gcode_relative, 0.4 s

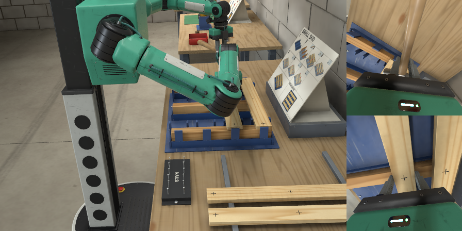R 478 72 85, -1 -1 -100, 100 0 -1, 58. L 477 401 196, 0 0 -100, 91 41 1, 24. Base. Camera 320 -1393 749, -5 89 -45, 100 3 -6

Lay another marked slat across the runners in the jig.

T1 G91 G1 X0.1 Y0.1 Z-2.1 A0.2 B0.0 C-0.3 S77.6
T2 G91 G1 X0.0 Y0.0 Z0.0 A0.0 B0.0 C0.0 S0.0
